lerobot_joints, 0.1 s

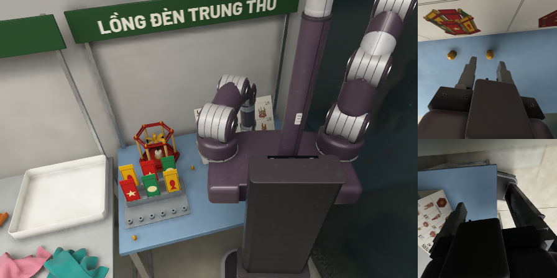R joints 32 17 11 142 1 10 35, 260 -312 379, 0 0 -100, -93 -38 0, 94. L joints -19 84 31 48 0 18 19, 436 57 30, -1 0 -100, 0 -100 0, 44. Torso joints 962. Base. Camera -590 164 1140, 72 6 -69, 4 -100 -5
{"right_j1.pos": 31.7, "right_j2.pos": 16.6, "right_j3.pos": 10.8, "right_j4.pos": 142.2, "right_j5.pos": 0.6, "right_j6.pos": 10.4, "right_j7.pos": 35.4, "right_grip.pos": 100, "left_j1.pos": -19.3, "left_j2.pos": 84.1, "left_j3.pos": 31.0, "left_j4.pos": 48.0, "left_j5.pos": 0.0, "left_j6.pos": 17.6, "left_j7.pos": 19.4, "left_grip.pos": 47, "t1.pos": 962.0, "forward.pos": 0.0, "left.pos": 0.0, "turn_left.pos": 0.0}

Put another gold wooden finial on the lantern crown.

{"right_j1.pos": 31.7, "right_j2.pos": 16.6, "right_j3.pos": 10.8, "right_j4.pos": 142.1, "right_j5.pos": 0.7, "right_j6.pos": 10.5, "right_j7.pos": 35.3, "right_grip.pos": 100, "left_j1.pos": -19.5, "left_j2.pos": 84.5, "left_j3.pos": 30.9, "left_j4.pos": 47.7, "left_j5.pos": 0.9, "left_j6.pos": 17.2, "left_j7.pos": 18.5, "left_grip.pos": 47, "t1.pos": 962.0, "forward.pos": -0.1, "left.pos": -0.2, "turn_left.pos": 0.0}
